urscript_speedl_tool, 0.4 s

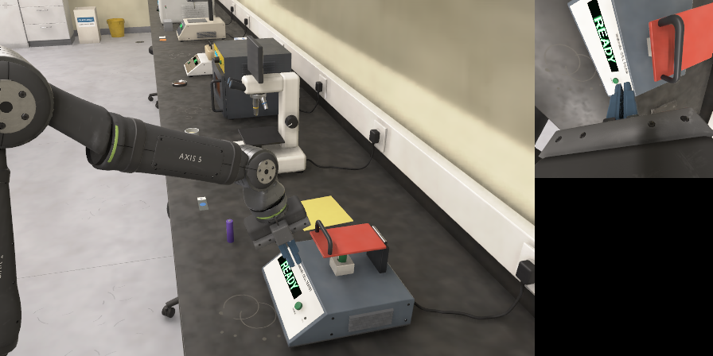R 45 576 749, 33 94 8, 91 -35 22, 3. Camera 734, 0 47 88, 100 1 0

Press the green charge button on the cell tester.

speedl(in_tool([-0.051, -0.089, 0.140, -0.01, 0.00, 0.00]), a=5)
rq_move(255)
